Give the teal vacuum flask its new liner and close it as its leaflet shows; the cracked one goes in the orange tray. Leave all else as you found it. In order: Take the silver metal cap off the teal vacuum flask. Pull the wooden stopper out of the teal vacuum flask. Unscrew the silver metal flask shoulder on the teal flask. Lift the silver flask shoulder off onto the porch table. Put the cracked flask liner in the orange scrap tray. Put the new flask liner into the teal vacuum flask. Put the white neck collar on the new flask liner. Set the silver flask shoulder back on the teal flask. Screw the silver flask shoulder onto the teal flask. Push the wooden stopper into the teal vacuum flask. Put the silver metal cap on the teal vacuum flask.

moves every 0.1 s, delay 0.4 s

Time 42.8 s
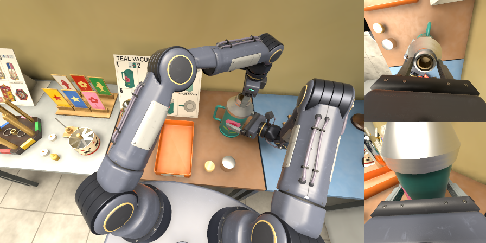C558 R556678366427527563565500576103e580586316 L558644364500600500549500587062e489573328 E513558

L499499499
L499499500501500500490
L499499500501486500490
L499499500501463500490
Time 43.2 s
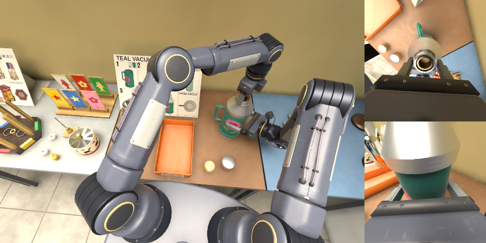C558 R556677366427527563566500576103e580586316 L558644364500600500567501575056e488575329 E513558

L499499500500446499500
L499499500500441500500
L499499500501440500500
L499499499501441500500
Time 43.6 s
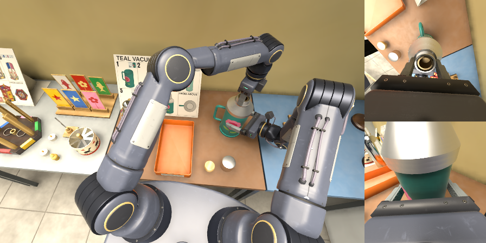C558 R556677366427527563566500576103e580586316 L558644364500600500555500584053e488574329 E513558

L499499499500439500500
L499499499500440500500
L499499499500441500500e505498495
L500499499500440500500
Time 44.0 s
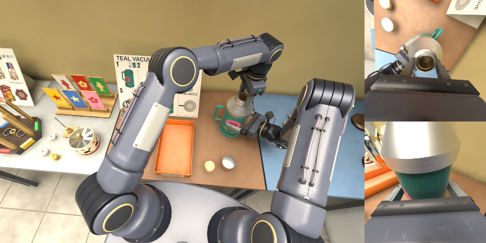C558 R556677366427527563566500576103e580586316 L558644364500600500461500592053e491571325 E513558

L500499499500440500500
L500499498500440500500
L500499498500440500500
L500499499500440500500
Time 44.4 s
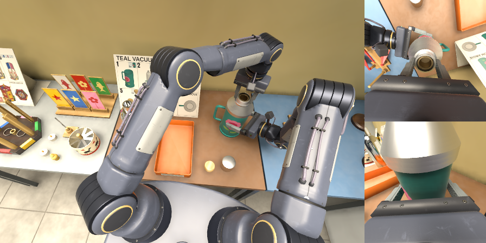C558 R556677366427527563566500576103e580586316 L558644364500600500404500528053e493569322 E513558

L500499499500439500500
L500499498500441500500
L500499498500440500500
L500499499500440500500e506501495
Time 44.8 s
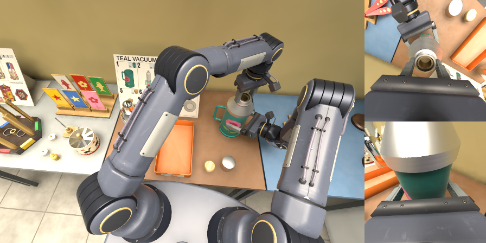C558 R556677366427527563566500576103e580586316 L558644364500600500418500443053e496567318 E513558

L500498499500453500500
L500496499500477499500
L500495499
hold
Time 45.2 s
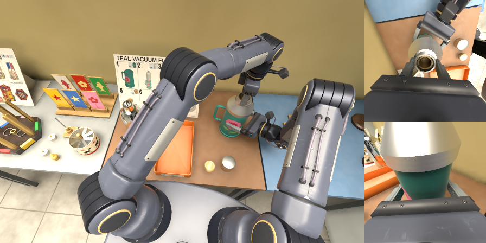C558 R556677366427527563565500576103e580586316 L558644364499600500492500400053e499567315 E513558

hold
hold
L499493499
L499486499
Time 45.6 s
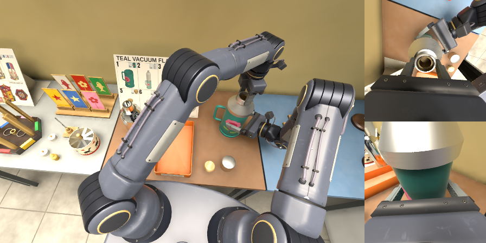C558 R556677366427527563565500576103e580586316 L558643364500600500512500401052e500566314 E513558

L499476499
L498469499500501500500
L497462498500508500500
L494461496500517500500
L487466490500526500500
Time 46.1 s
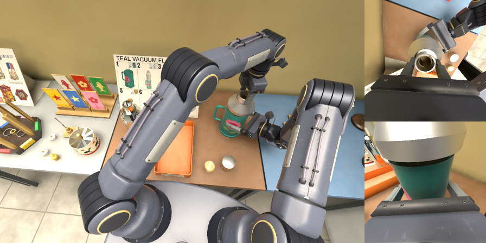C558 R556677366427527563565500576103e580586316 L558640364500600500512500401052e499566314 E513558

L478476484500532500500
L468488476500536500500
L461499470500541500500
L461513469500546500500
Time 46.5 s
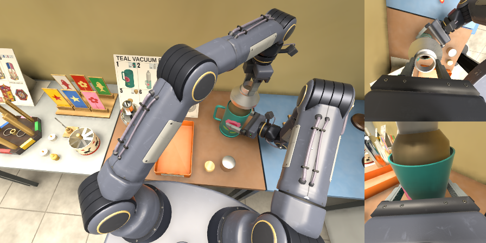C558 R556677366427527563565500576103e580586316 L557625363500600500500500400052e497562312 E513558

L466526474500548501500
L472540479500551501500
L479549484499552500500
L485557488499552500500
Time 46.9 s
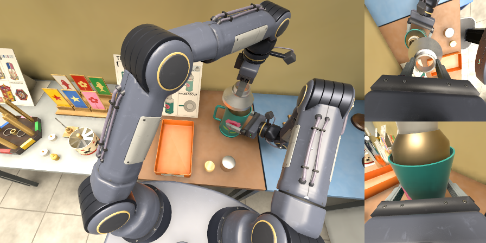C558 R556677366427527563565500576103e580586316 L545620354500600500448500414052e483549307 E513558

L491561492500551500500e500519528
L495563496500549500500
L497564498500547500500
L499562499500544500500
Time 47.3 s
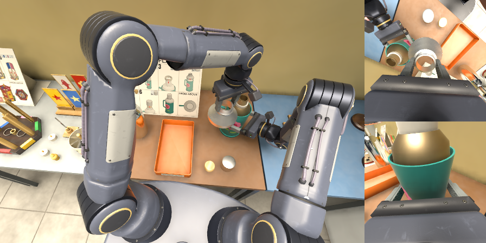C558 R556677366427527563566500576103e580586316 L533639345500600500402500481052e471547311 E513558

L499557499500541499500
L499544499500530499500
L499532498501520499500
L499515499501509500500
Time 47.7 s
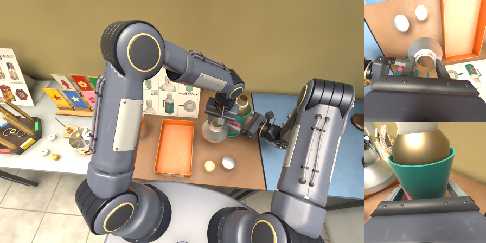C558 R556677366427527563566500576103e580586316 L531663343500600500410500543052e474556321 E513558

hold
L499499500500500500500
hold
L499500499
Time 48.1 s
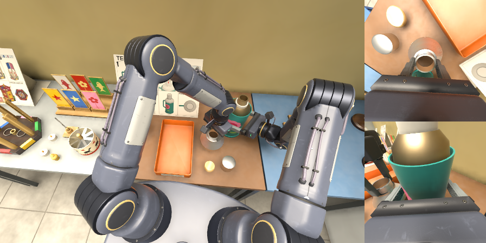C558 R556677366427527563566500576103e580586316 L531684343500600500440500580052e479568329 E513558

L499505499
L499511500
L500512500
L500509499
L499504499
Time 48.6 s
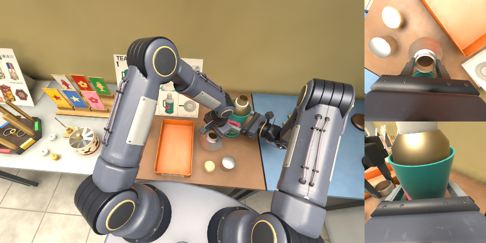C558 R556677366427527563566500576103e580586316 L531684343500600500441500581052e479568330 E513558

hold
hold
L499499499
hold
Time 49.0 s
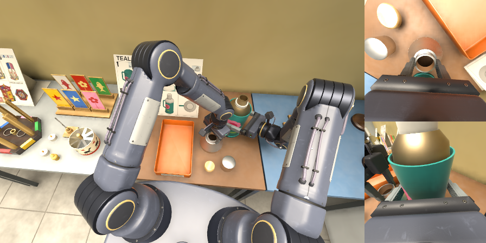C558 R556677366427527563566500576103e580586316 L531689343500600500441500580053e481571331 E513558

hold
hold
L499499500500500500512
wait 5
L499494499500499500512
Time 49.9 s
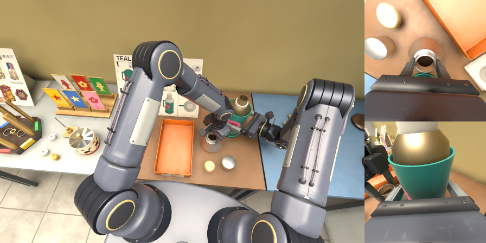C558 R556677366427527563566500576103e580586316 L531689343500600500441500580062e481571331 E513558

L499481499500497499500
L500467499500488496497
L502454500499470492500
L505447501497456489494
L507445503494450487500
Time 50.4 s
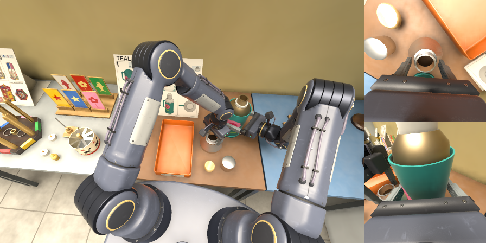C558 R556677366427527563566500576103e580586316 L531688343500600500440500580077e481571330 E513558

L508448505491450487493
L510450507489450487500
L514454508487451487500
L517457511484451487500
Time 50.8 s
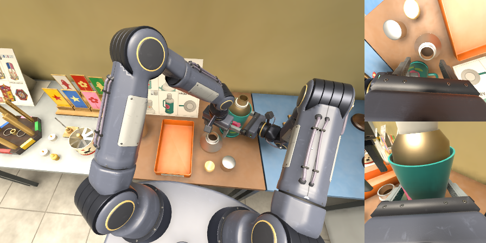C558 R556677366427527563565500576103e580586316 L533670344510599500414509551076e473558324 E513558

L520463515482453487497
L524467519480452486500e499500500
L529474522478455487500
L534483526476457487500
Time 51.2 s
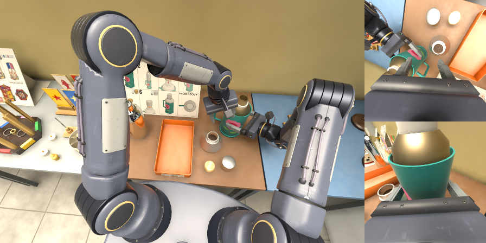C558 R556677366427527563565500576103e580586316 L538649347530595500407529477069e464548315 E513558

L534493526477462488500
L526502520481470490500
L516511513486478493500
L506521506493489496500
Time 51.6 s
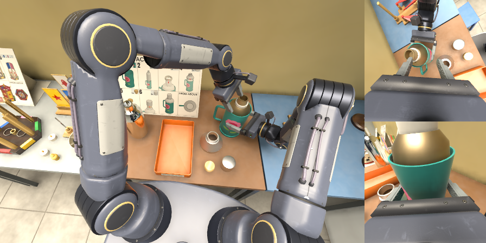C558 R556677366427527563566500576103e580586316 L550634356550587500460523411066e466548315 E513558

L500525500498497498500
L498523498
L499515499500500500460
L499507499500500500460
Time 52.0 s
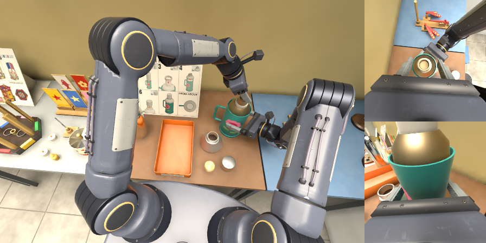C558 R556677366427527563566500576103e580586316 L560636364560580501500501400066e471554320 E513558

L499501499501500500460
hold
L499499499500500500460
L499499499500500500490
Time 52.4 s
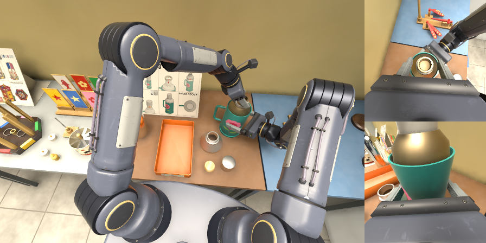C558 R556677366427527563566500576103e580586316 L560645364561579500501500400066e471557323 E513558

L499499499500500500490
L499499499500500500490
hold
hold
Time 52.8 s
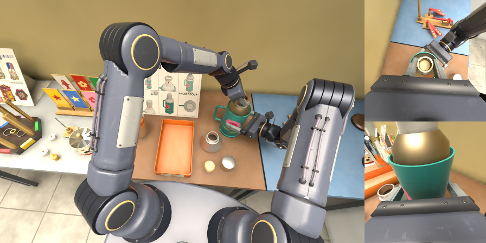C558 R556677366427527563566500576103e580586316 L560645364561579501501500400040e471557323 E513558

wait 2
L499489499
L499478499
L499463500
L499454500
L499446499
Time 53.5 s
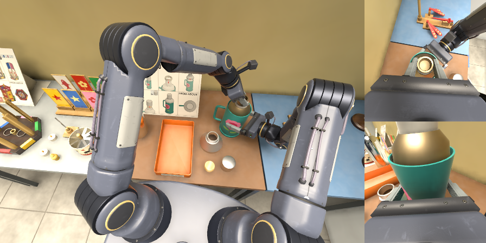C558 R556677366427527563566500576103e580586316 L560645364561579501501500400040e471557323 E513558

L499444499
L499441499
L500442499
L500450499
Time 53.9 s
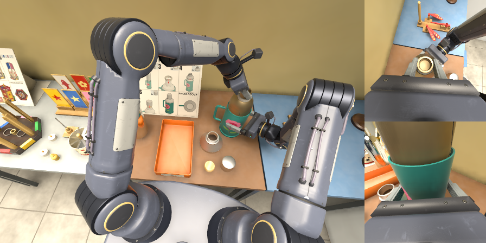C558 R556677366427527563566500576103e580586316 L560629364560580500501500400040e469550316 E513558

L498459499
L488472496500501499500
L476484492500503499500
L460491486500504499500
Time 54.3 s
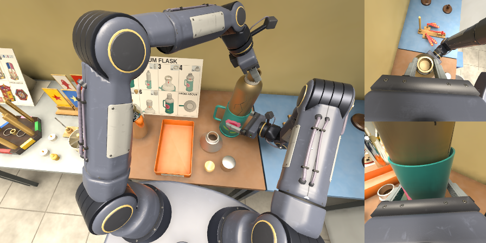C558 R556677366427527563565500576103e580586316 L560605364560580501501500400040e468545310 E513558

L447495480500504500500
L439498477500505500500
L437502476500505500500
L437506477500505500500
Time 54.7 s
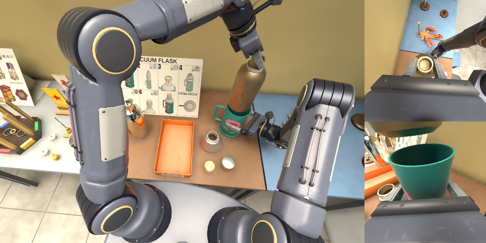C558 R556677366427527563565500576103e580586316 L553595362561579499498500400040e460541305 E513558

L437510476500506501500
L439517477500506501500
L441525478500507500500
L447535480499507500500
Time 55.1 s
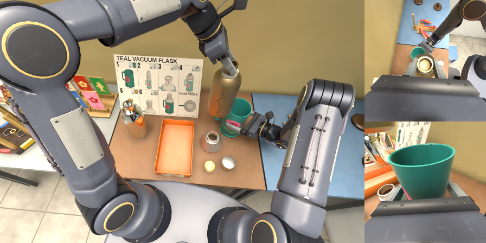C558 R556677366427527563565500576103e580586316 L532595354561579496493500400040e445537297 E513558

L456543483499507501500
L468550487500506501500
L481549492500505500500
L490541495
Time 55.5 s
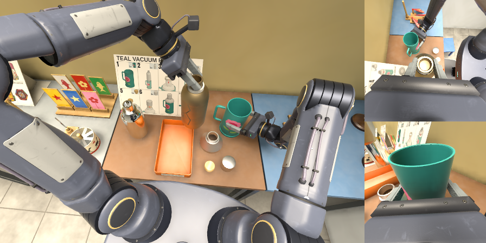C558 R556677366427527563566500576103e580586316 L506603344561579491484501401040e431536285 E513558

L496528498499502501500
L499513499
hold
hold
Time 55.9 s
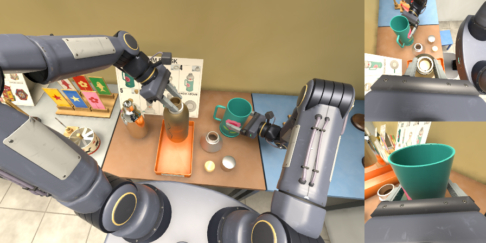C558 R556677366427527563566500576103e580586316 L492623339560579486476501403040e429537286 E513558

hold
hold
L500499499
hold
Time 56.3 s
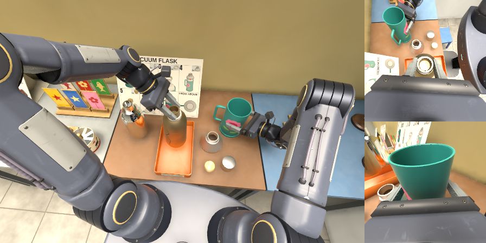C558 R556677366427527563566500576103e580586316 L491631339559579484474500403040e430538291 E513558

L500499499
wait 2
L500509499
L500519499
L499525499
L499525499
L499521499
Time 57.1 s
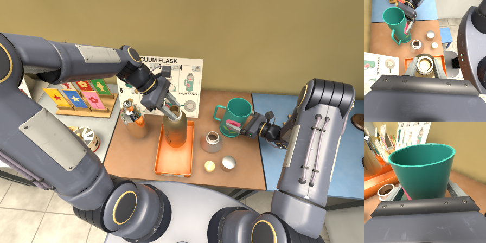C558 R556677366427527563566500576103e580586316 L491631339559579484474500403040e430538291 E513558

L499516499
L499511499
L500508498
hold
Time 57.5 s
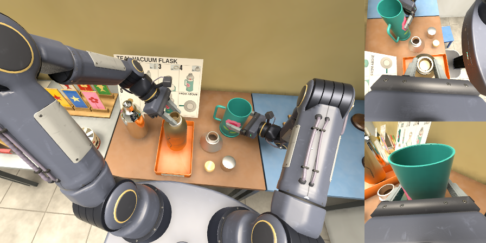C558 R556677366427527563566500576103e580586316 L491642339559579484474500403040e432540297 E513558

L499500499
hold
hold
L499499499500500500500
